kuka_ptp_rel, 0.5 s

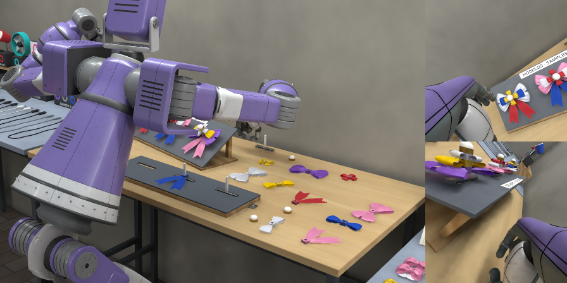R joints 107 29 -83 73 99 -53 -55, 623 -38 54, 24 -1 -97, 5 100 0, 10, tips 18 29 107, 18 64 108, 7 44 74, -10 40 66. L joints 27 72 43 129 80 -99 26, 388 381 249, 0 0 -100, -100 0 0, 96, tips 15 12 123, 21 -106 124, 4 -106 125, -13 -107 122. Torso joints 367. Base. Camera -980 -1122 690, 75 58 -32, 62 -78 3

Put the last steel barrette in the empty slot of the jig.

R: PTP_REL {A1 -0.01, A2 0.11, A3 0.02, A4 0.12, A5 0.02, A6 0.02, A7 -0.01}
R: GRIP(9.8)
L: PTP_REL {A1 0.03, A2 0.06, A3 0.01, A4 0.12, A5 0.05, A6 -0.03, A7 0.14}
SET_base({forward 6.3, left 27.8, turn_left 0.02})
